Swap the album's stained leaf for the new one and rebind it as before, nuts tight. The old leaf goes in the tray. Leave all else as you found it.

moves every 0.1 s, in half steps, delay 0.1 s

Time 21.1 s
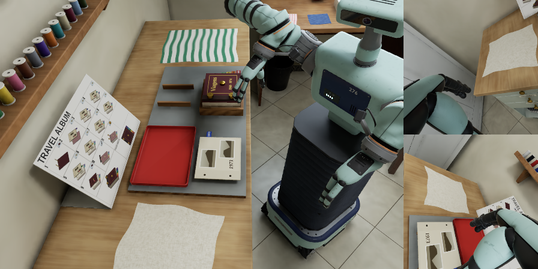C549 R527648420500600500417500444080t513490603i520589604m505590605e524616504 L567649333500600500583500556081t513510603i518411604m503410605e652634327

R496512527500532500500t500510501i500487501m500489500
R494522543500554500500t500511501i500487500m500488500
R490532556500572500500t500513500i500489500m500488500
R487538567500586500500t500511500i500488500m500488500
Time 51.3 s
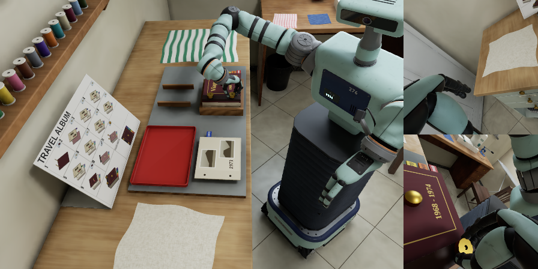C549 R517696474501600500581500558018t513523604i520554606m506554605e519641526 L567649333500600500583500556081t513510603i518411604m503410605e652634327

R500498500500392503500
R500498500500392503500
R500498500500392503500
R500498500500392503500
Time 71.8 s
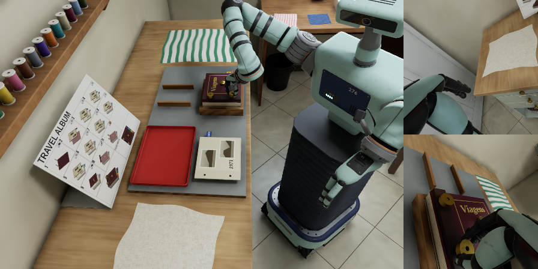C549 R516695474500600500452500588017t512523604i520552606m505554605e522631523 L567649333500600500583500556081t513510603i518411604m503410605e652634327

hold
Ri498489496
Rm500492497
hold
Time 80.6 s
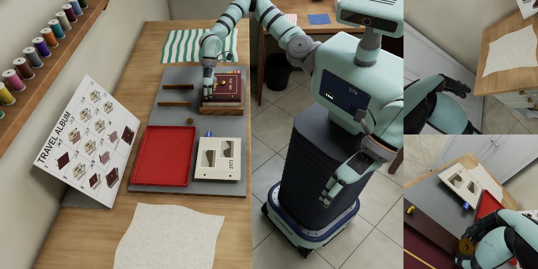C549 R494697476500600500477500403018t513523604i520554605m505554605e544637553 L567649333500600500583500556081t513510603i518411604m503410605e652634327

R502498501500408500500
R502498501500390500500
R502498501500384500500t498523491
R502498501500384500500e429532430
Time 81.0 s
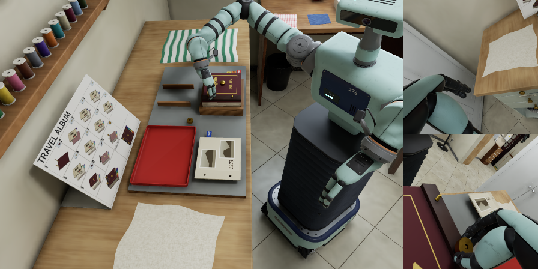C549 R494697476500600500550500413018t515523604i520555606m505554605e530646544 L567649333500600500583500556081t513510603i518411604m503410605e652634327

R502498501500386500500
R502498501502386501500
R502498501502384501500
R501498498502384501500
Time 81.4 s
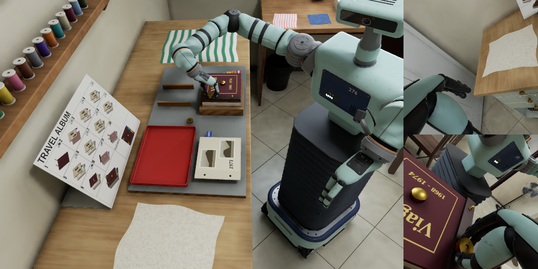C549 R494697477500600499599500484018t513524604i520554606m505554605e519648529 L567649333500600500583500556081t513510603i518411604m503410605e652634327

R501498498503386502500
R501496498503386502500
R500496500503384502500
R500496500502384501500
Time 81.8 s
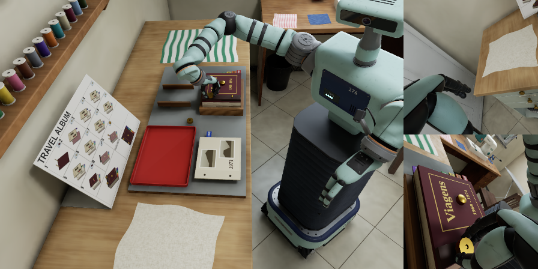C549 R494697476501600499575500566018t513524604i520554606m506555605e516639518 L567649333500600500583500556081t513510603i518411604m503410605e652634327

R500496500500384503500t500522492i498487495m499487494
R500496500500384503500
R500496500500384503500
R500496500499384502500
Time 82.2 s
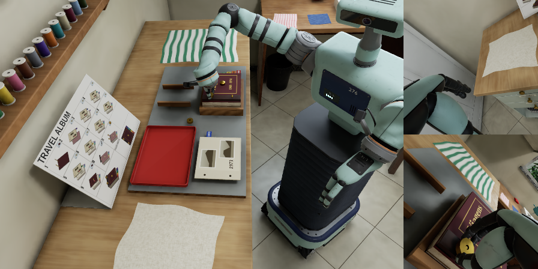C549 R494697476501600500496500600018t512524604i520553605m505555605e519632520 L567649333500600500583500556081t513510603i518411604m503410605e652634327

R502496501500386500500
R502496501500386500500
R502496501499386502500
R503496500499412502500
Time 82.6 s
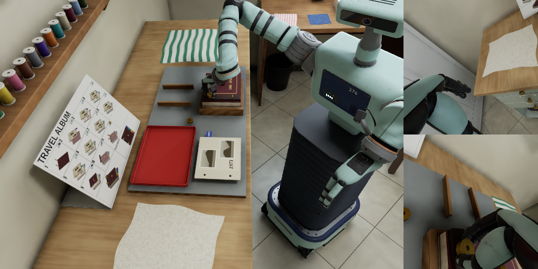C549 R494697476501600500420500560017t511523604i520553605m505554605e528634536 L567649333500600500583500556081t513510603i518411604m503410605e652634327

R502496501499460502500t504523492
hold
hold
hold
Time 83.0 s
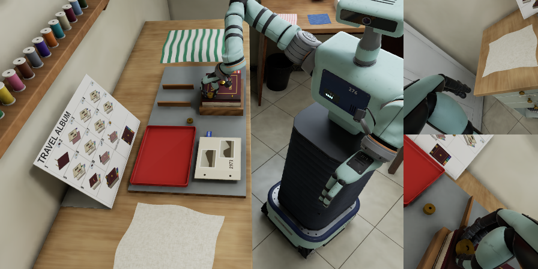C549 R494697476500600500406499534017t511523604i520553605m505554605e530635540 L567649333500600500583500556081t513510603i518411604m503410605e652634327

Rt501512497i499494499m500494498
R502496501498504499500t501500500i500500501m500499500
R502496501500506500500t500499500i500501500m500501500
R503496500500510500500t500499500i500501500m500502500
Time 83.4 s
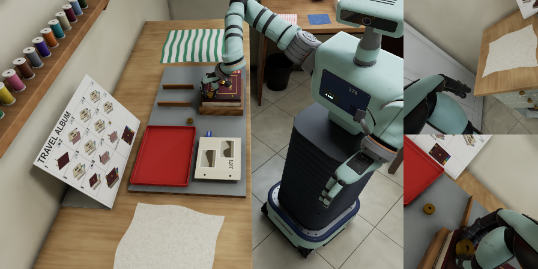C549 R494696476500600500407500536020t511521605i521554606m505555606e530635540 L567649333500600500583500556081t513510603i518411604m503410605e652634327

R503498500500520500500t500499499i500502499
R502498501500536500500t500498500i500503500m500502500
R502496501500566500500t501494500i500509500m500508500
R502496501500592500500
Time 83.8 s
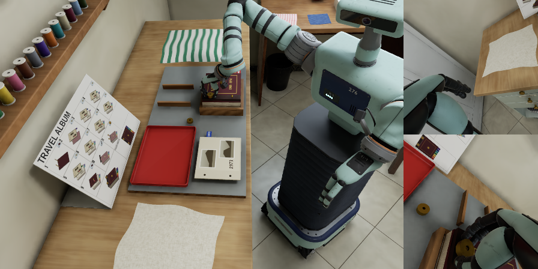C549 R494697476500600500414500550024t511520604i521556605m505557606e528634536 L567649333500600500583500556081t513510603i518411604m503410605e652634327

R503498500501602498500t501497500i499505500m500504500
R503498500501604498500
R502498501502604501500
R503496502502604501500m501500500
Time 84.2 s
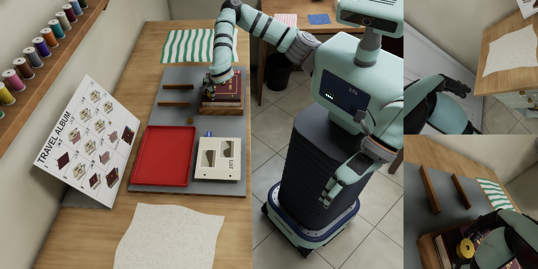C549 R494697476500600499471501596035t512516604i520563606m505563606e520633522 L567649333500600500583500556081t513510603i518411604m503410605e652634327

R503496502500604500500
R502498501500604500500
R502500501500604500500
R503498502500604500500
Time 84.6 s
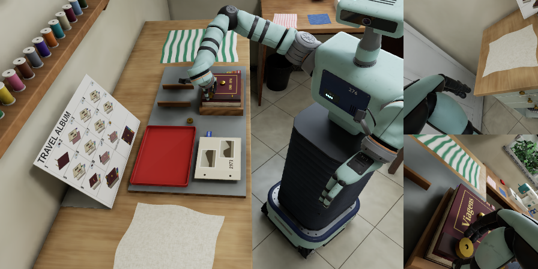C549 R494696476500600500559500581035t512515604i520563606m506563606e516639518 L567649333500600500583500556081t513510603i518411604m503410605e652634327

R502498504500602500500
R502498504500602500500
R503498502499604502500e513534548
R503498502499604502500
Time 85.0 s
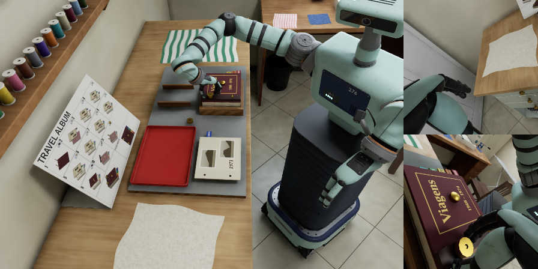C549 R494697476500600501599500514035t512515604i520563606m506563606e518648527 L567649333500600500583500556081t513510603i518411604m503410605e652634327

R503498502497604500500
R502498501497606500500
R503496500499604502500
R503496500499604502500
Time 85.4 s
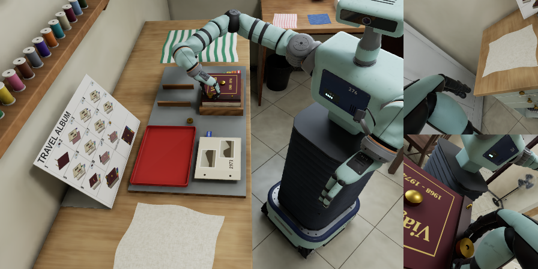C549 R494697477500600501584500446035t512515604i520563606m506563606e524649538 L567649333500600500583500556081t513510603i518411604m503410605e652634327

R503496500499606502500
R504496501499606502500
R504496501498604503500
R504496498498596503500
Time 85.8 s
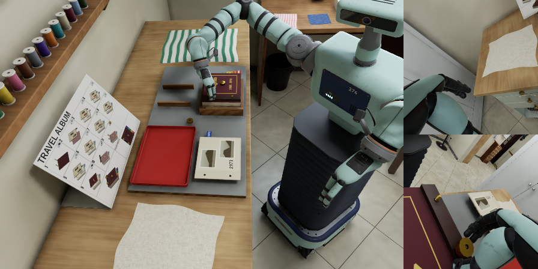C549 R494697477501600502518501402035t512516604i520563606m506563606e537641550 L567649333500600500583500556081t513510603i518411604m503410605e652634327

R505496496496558502500
R504496498496518502500
R502498501499502502500
hold
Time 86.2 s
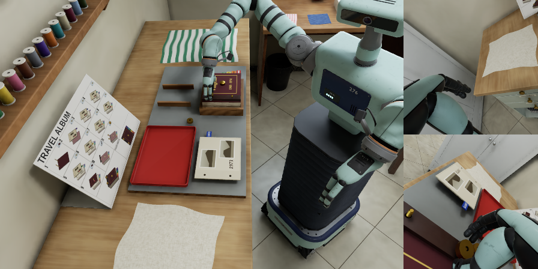C549 R494696476501600500472500404035t512516604i520563606m506563606e545636553 L567649333500600500583500556081t513510603i518411604m503410605e652634327

Rt500502500i500497500m500497500
Rt500505500i500494500m500494500
R503496500
Rt500504500i500494500m500494500
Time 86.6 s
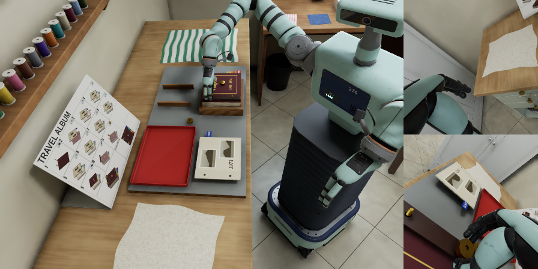C549 R494696476500600500472500404028t512518604i520559606m506559606e545636553 L567649333500600500583500556081t513510603i518411604m503410605e652634327

Rt500504500i500494500m500494500
Rt500504500i500494500m500494500
Rt500499500i500494500m500499500
Rt501505499i500497499m499497498
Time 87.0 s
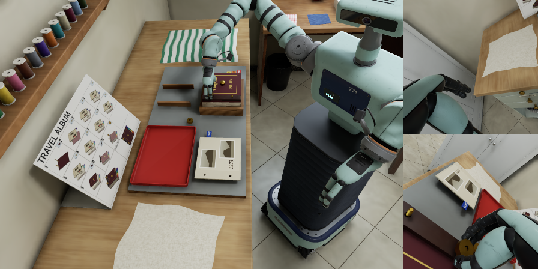C549 R494696476500600500472500404021t512520605i520553606m506555606e545636553 L567649333500600500583500556081t513510603i518411604m503410605e652634327

Rt501515496i499493497m499493496
Rt502524492i498490496m499489495
R503496502500496500500t502524492i498489496m500489496
R502496501502478501500t502524492i498488496m500488495
R502498501502452501500
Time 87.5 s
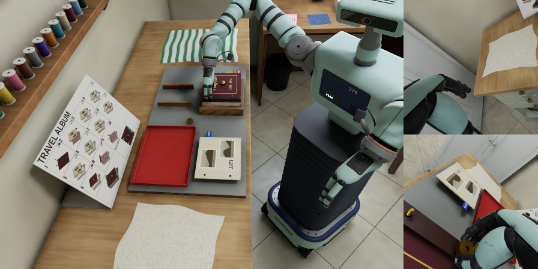C549 R494696476500600500474500404018t513523604i520552605m505554605e545636553 L567649333500600500583500556081t513510603i518411604m503410605e652634327

R502498501502422501500
R502498501500398500500
R502498501500386500500e429548452
R502498501500384500500
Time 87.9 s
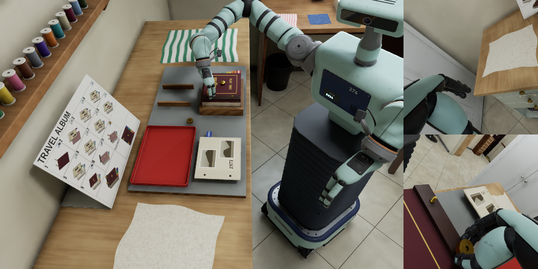C549 R495696476499600500529501404017t513523604i520552605m506554605e536642549 L567649333500600500583500556081t513510603i518411604m503410605e652634327

R500498500503384500500
R500498500503384500500
R501498498503386500500e452500422 Le496502499
R501498498502386501500
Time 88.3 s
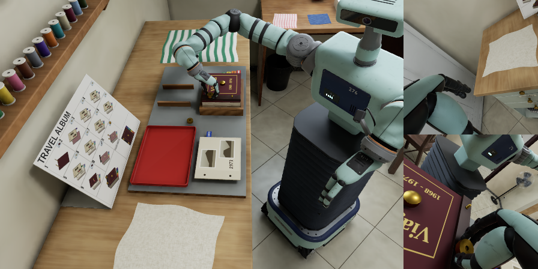C549 R494696477500600499593500463017t514523604i520552605m506554605e522650535 L567649333500600500583500556081t513510603i518411604m503410605e652634327

R501498498503384502500
R501498498503384502500
R501496498503384502500
R501496498503384502500
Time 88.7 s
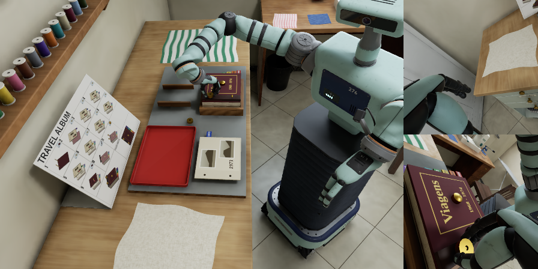C549 R494696477500600499588501548017t514523604i521552606m506554605e516644522 L567649333500600500583500556081t513510603i518411604m503410605e652634327

R501496498502384501500t499523491
R503496500502384501500
R503496500502384501500
R503496500502384501500
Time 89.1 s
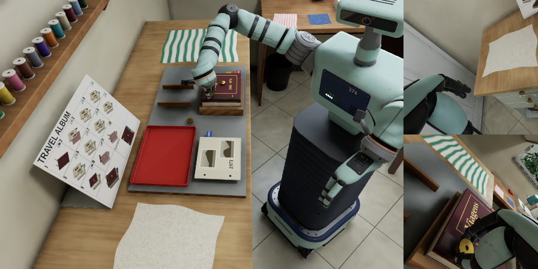C549 R494696476500600500518501598017t514523604i521552606m506554605e518634518 L567649333500600500583500556081t513510603i518411604m503410605e652634327

R503496500502384501500
R504496501500384500500
R504496501500384500500
R504496501499394502500
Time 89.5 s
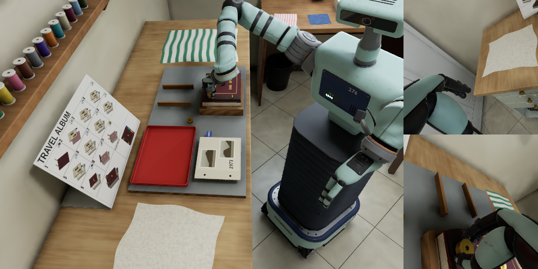C549 R494696476500600501435500576017t513523604i521552606m506554605e524632528 L567649333500600500583500556081t513510603i518411604m503410605e652634327

R503496502499434502500
R503496502
hold
hold
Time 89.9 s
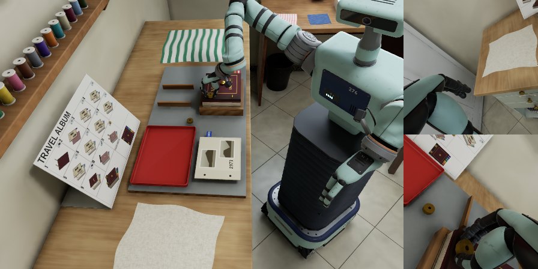C549 R494696476499600501406499534017t513523604i521552606m506554605e530635540 L567649333500600500583500556081t513510603i518411604m503410605e652634327

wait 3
R503496502
hold
hold
Rt500512497i499494498m499494498
Rt501500500i500499500m500499500
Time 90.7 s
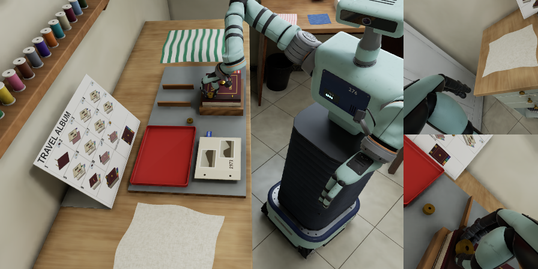C549 R494696476499600501406499534018t513523604i521552606m506554605e530635540 L567649333500600500583500556081t513510603i518411604m503410605e652634327

R503496502498504499500t500499500i500501500m500501500
R503496502498510499500t500499500i500502500m500501500
R504496501500522500500t500498500i500502500m500502500
R503496500502536501500t500498500i499502500m500502500
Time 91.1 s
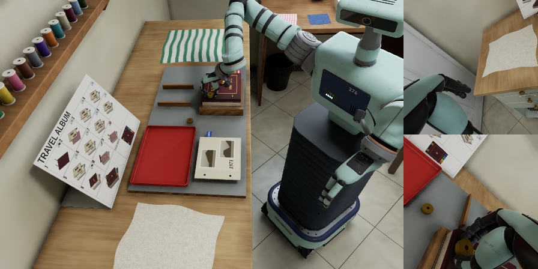C549 R494696476500600500410500543023t513521604i521556606m506557606e529634538 L567649333500600500583500556081t513510603i518411604m503410605e652634327

R502498501500564500500t500493500i499509499m500508499
R502498501500592500500t500495500i499510499
R503498500500602500500i499507499m499504499
R500498500500604500500i500501500m499501500
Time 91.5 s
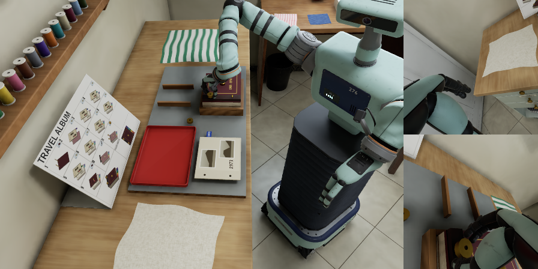C549 R494696476500600500452500588036t513515604i520565605m506564605e522632526 L567649333500600500583500556081t513510603i518411604m503410605e652634327

R502498501500606500500
R503496502502604501500
R503498502500602500500
R502498501500604500500
